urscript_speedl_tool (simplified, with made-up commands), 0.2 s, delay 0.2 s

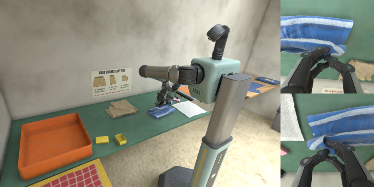R 353 729 1443, -19 95 23, -78 0 -63, 0, tips 0 -2 141, 23 4 144, 0 16 148, -23 -3 142. L 225 727 1337, -19 96 23, -79 0 -61, 0, tips 0 3 142, 23 -1 143, 0 -15 147, -23 2 141. Base. Camera 830, 3 42 91, 100 -7 0

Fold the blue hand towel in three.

right: speedl(in_tool([0.077, -0.002, 0.034, 0.00, -0.25, 0.00]), a=5)
right: rq_move(255)
right: set_thumb([0.000, 0.000, 0.000])
right: set_index([0.000, 0.000, 0.000])
right: set_middle([0.000, 0.000, 0.000])
right: set_ring([0.000, 0.000, 0.000])
left: speedl(in_tool([0.084, -0.006, 0.030, 0.01, -0.25, 0.00]), a=5)
left: rq_move(255)
left: set_thumb([0.000, 0.000, 0.000])
left: set_index([0.000, 0.000, 0.000])
left: set_middle([0.000, 0.000, 0.000])
left: set_ring([0.000, 0.000, 0.000])
set_base([0.000, 0.000, 0.00])
